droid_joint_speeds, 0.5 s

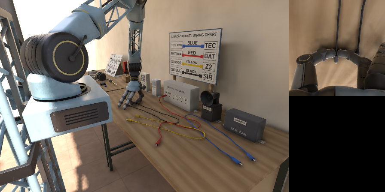R joints -31 55 22 103 -35 31 -122, 489 479 3, -4 -1 -100, -95 -30 4, 4, tips 0 -16 157, 30 125 157, 0 11 160, -30 125 157. Torso joints 630. Camera 78 -540 451, 41 85 -34, 89 -45 -5

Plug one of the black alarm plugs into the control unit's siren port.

[0.00, 0.00, 0.00, 0.00, 0.00, 0.00, 0.00, 1.00, 0.000, 0.028, -0.017, 0.000, -0.025, 0.021, 0.000, -0.039, -0.026, 0.000, -0.024, 0.020, 0.000]
